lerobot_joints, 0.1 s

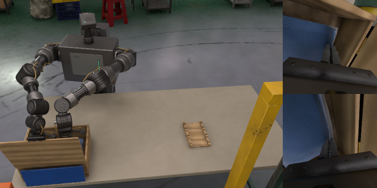R joints 104 -1 -128 50 -52 21 47, 748 -92 94, 34 8 -94, 91 22 35, 4. L joints 104 -11 -126 45 -64 17 75, 717 44 95, 33 8 -94, 91 21 34, 4. Torso joints 642. Base. Camera 1569 520 1259, -77 -9 -63, -12 99 1
{"right_j1.pos": 104.3, "right_j2.pos": -0.8, "right_j3.pos": -127.7, "right_j4.pos": 50.1, "right_j5.pos": -51.8, "right_j6.pos": 21.0, "right_j7.pos": 47.2, "right_grip.pos": 4, "left_j1.pos": 103.8, "left_j2.pos": -11.5, "left_j3.pos": -126.2, "left_j4.pos": 45.5, "left_j5.pos": -64.2, "left_j6.pos": 17.1, "left_j7.pos": 75.0, "left_grip.pos": 4, "t1.pos": 642.4, "forward.pos": 0.0, "left.pos": 0.0, "turn_left.pos": 0.0}

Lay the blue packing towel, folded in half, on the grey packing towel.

{"right_j1.pos": 103.2, "right_j2.pos": -2.0, "right_j3.pos": -128.5, "right_j4.pos": 47.2, "right_j5.pos": -51.3, "right_j6.pos": 21.9, "right_j7.pos": 46.4, "right_grip.pos": 0, "left_j1.pos": 103.0, "left_j2.pos": -11.8, "left_j3.pos": -127.0, "left_j4.pos": 43.7, "left_j5.pos": -63.3, "left_j6.pos": 17.3, "left_j7.pos": 74.3, "left_grip.pos": 0, "t1.pos": 642.4, "forward.pos": 0.0, "left.pos": 0.0, "turn_left.pos": 0.0}
